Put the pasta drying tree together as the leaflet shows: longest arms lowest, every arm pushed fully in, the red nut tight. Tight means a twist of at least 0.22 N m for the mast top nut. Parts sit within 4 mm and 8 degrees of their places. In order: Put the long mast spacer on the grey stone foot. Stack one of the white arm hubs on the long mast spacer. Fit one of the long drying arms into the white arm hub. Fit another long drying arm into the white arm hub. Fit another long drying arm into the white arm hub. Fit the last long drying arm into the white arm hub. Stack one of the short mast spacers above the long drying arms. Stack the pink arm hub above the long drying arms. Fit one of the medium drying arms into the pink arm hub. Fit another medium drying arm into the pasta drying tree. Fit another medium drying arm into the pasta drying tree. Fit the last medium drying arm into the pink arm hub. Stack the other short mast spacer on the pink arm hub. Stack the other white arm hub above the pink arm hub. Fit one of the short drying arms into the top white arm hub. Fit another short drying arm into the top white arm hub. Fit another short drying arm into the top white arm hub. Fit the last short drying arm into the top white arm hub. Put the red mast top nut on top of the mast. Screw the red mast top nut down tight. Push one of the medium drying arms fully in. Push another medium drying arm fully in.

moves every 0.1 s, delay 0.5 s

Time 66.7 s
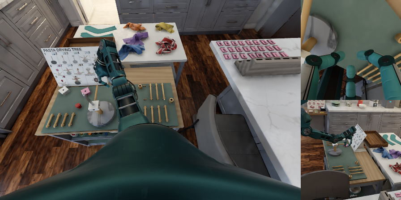C560 R442643364510598482598493518028t500478652i520511653m481511652e474601317 E498560

R560523509506503501500
R558525508507503501500
R553525507507502501500
R543523505507501501500
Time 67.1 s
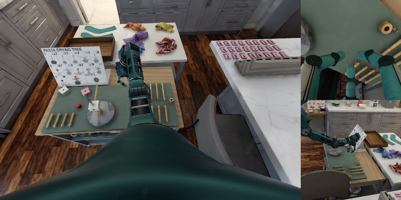C560 R467651370505598482599496510028t500478652i520511653m481511652e490607318 E498560

R532522503507501501500
R522519502506501501500
R515515501505500501500
R508508500
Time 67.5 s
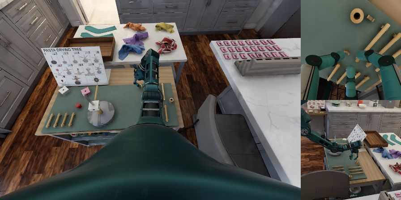C560 R491661373502600491600498506028t500478652i520511653m481511652e503612315 E498560

R502503500
hold
hold
R499508500t500497500i502501500m498501500
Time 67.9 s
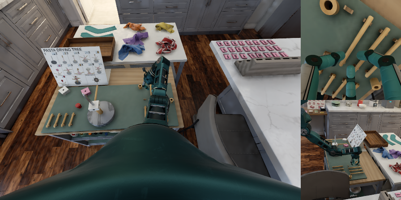C560 R502669375500600499600500505028t500478652i520511653m481511652e509616311 E498560

R500516500t500493500i505503500m494503500
R500520500
R500519500
R499517500
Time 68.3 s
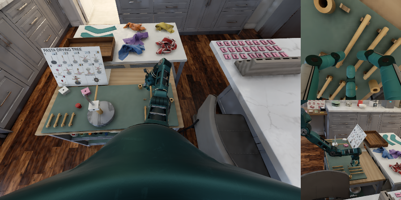C560 R502670375500600500600500505028t500478652i520511653m481511652e509616311 E498560

R499514499
R500508500
hold
hold
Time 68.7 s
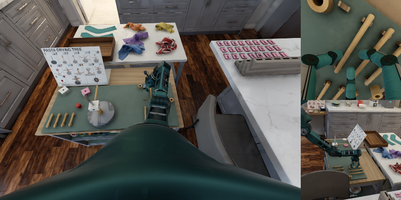C560 R502677375500600500600500505040t500471652i524514653m476514652e509616311 E498560

R500500500
Rt500503500i497498499m502499500
Rt500508500i492495499m507496500
Rt500512500i489494500m510494500
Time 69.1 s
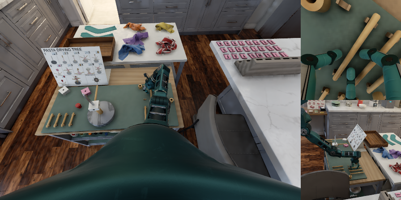C560 R502681375500600500600500505041t500471652i525514653m475514652e509615311 E498560

Rt500509500i493496500m508496500
Rt500505498i494497497m506496497
Rt500509495i489494493m511494493
Rt500514492i483490489m517490489
Rt500514493
Rt500515493i488493493
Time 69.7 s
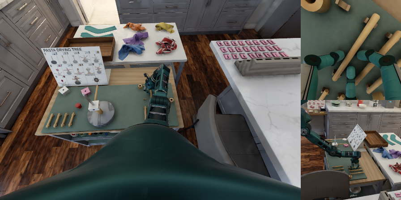C560 R502681375500600500600500505024t500480653i517510653m482510653e509615311 E498560

Rm509495495
R500498500
R500489500
R498478500499499499500
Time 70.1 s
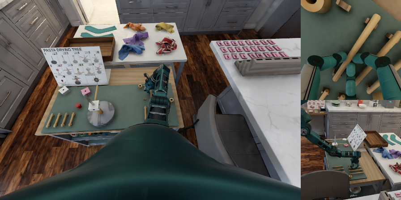C560 R502681374500600500600500505007t500482651i507504647m492504647e509616311 E498560

R492470501495496495500
R482467501491492491500
R467465501489489488500
R455466500489487486500
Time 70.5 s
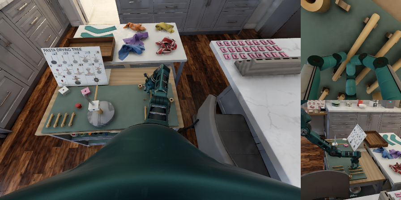C560 R502681374500600500600500505006t500482652i507504647m493504647e509616311 E498560

R446468498491487485500
R443472496494487486500
R441475494498487487500
R440476493501486489500
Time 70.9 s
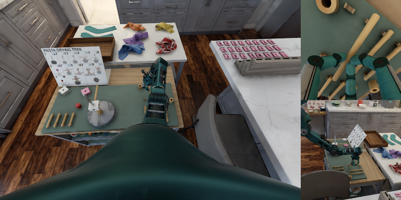C560 R497669375509599492599492513006t500482652i507504647m493504647e502609317 E498560

R440478491503485490500
R441480490504484490500
R441482488506483491500
R441482487508482492500
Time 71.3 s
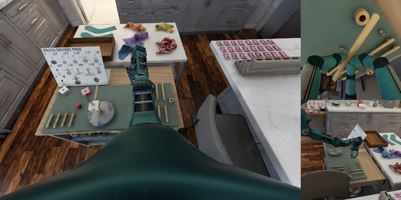C560 R476656373531594485591475533006t500482652i507504647m493504647e483596323 E498560

R442483485509481492500
R443484483509481493500
R445487481510480493500
R447489480511479493500
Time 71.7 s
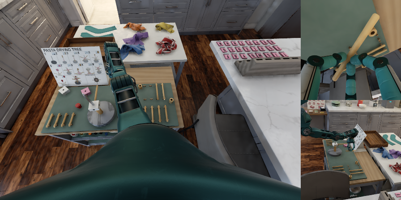C560 R452647370547588498577460550006t500482652i507504647m493504647e463589319 E498560

R449492478512477493500
R452494476513476492500
R457497474514476492500
R460499472514475491500
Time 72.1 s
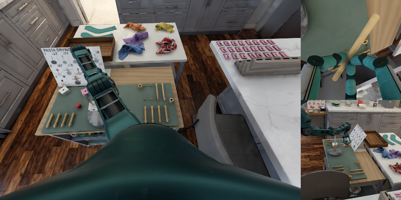C560 R428640364554581523556445562006t500482652i507504647m493504647e446587309 E498560

R464502470514475491500
R467505469514475492500
R472510467515475494500
R476513466515474496500
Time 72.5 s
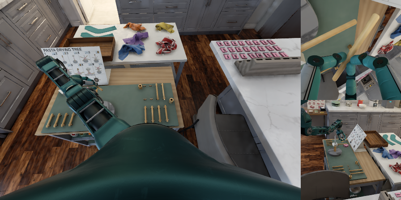C560 R408636356549568554528429565006t500482652i507504647m493504647e435592294 E498560

R482518465515475500500
R488522466514477504500
R496524471511482509500
R501522477507486512500
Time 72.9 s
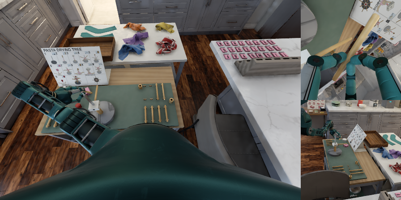C560 R392637344532550580497416554006t500482652i507504647m493504647e433605277 E498560

R504517484504490512500
R504512488502494510500
R502506494501497506500
hold
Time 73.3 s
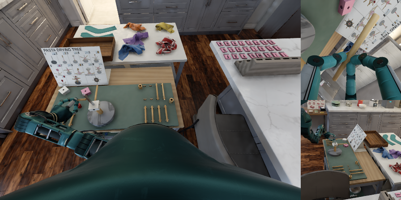C560 R384644331501532595484407532006t500482652i507504647m493504647e445625262 E498560

R500500500
hold
hold
R502500500
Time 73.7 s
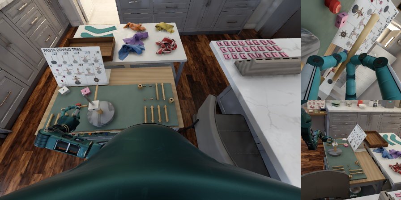C560 R385651324485526595495403526006t500482652i507504647m493504647e456633258 E498560

R504500501
R506500502499500500500
R506499502
R505499501
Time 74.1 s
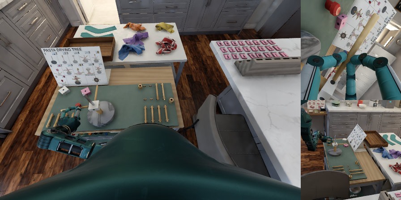C560 R385651324484526595496403525006t500482652i507504647m493504647e456633257 E498560

R504500500
R504500500
R504500501
R505500501
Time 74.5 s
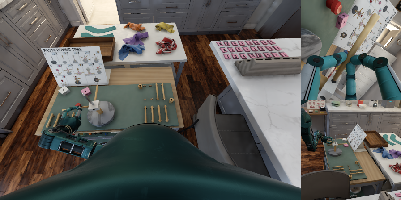C560 R387651325484526595496404526006t500482652i507504647m493504647e458634258 E498560

R506500501
R506500501
R505500501
R505502501500499499500
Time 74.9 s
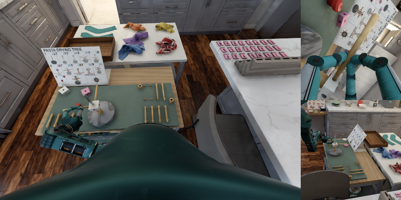C560 R389651325484526595496404526006t500482652i507504647m493504647e459635258 E498560

R505502500501499498500
R505502500501500497500
R504501500
hold
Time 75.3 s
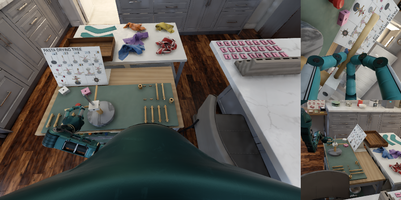C560 R391651325484526595496404526006t500482652i507504647m493504647e461636257 E498560

R502501501
hold
hold
Rt500515493i491495494
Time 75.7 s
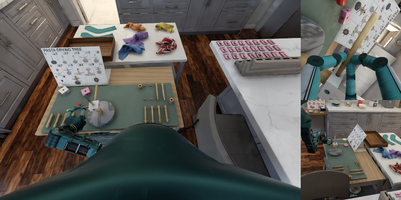C560 R393651325484526595493404525006t500482652i507504647m493504647e462637257 E498560

R501501500t500511495i496498498m504498498
R500501500t500503498i505503502m495503502
R500501499t500497500i512507505m488507505
R499501499t500496501i513508505m487507505
R499500496i511506504m488507505
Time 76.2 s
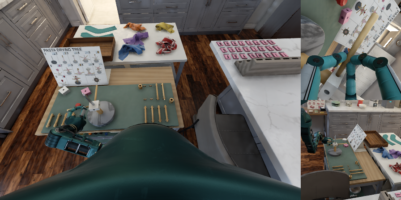C560 R393651325484526595493403525006t500482652i507504647m493504647e462637257 E498560

R499497489i504502502m495503502
R500495480500499499500i501500500m499500500
R503493474501495497500
R506492472501491493500
